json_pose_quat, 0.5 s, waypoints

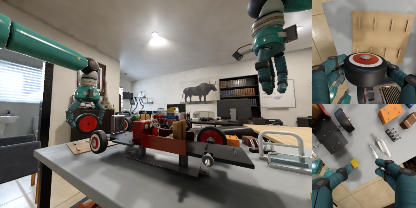R 393 -348 216, 0 0 -100, 35 -94 0, 48, tips 0 -33 145, 12 32 147, -12 32 147. L 646 198 106, 0 1 -100, 63 -78 0, 76, tips 0 49 145, 12 -44 146, -12 -44 147. Base. Camera 178 -14 153, 99 -16 7, -16 -99 0
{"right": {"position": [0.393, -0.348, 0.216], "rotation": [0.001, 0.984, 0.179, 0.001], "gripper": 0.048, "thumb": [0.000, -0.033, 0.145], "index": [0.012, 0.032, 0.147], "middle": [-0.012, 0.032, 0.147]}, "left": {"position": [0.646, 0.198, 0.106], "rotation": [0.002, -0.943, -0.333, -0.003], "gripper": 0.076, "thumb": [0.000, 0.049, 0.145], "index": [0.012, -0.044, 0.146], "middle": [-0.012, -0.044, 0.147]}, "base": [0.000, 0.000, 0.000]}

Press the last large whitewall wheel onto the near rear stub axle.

{"right": {"position": [0.393, -0.349, 0.217], "index": [0.012, 0.032, 0.146], "middle": [-0.012, 0.032, 0.146]}, "left": {"position": [0.606, 0.160, 0.186], "rotation": [0.002, -0.903, -0.430, -0.004], "gripper": 0.061, "thumb": [0.000, 0.007, 0.136], "index": [0.012, -0.010, 0.139], "middle": [-0.012, -0.010, 0.140]}, "base": [0.000, 0.000, -0.001]}
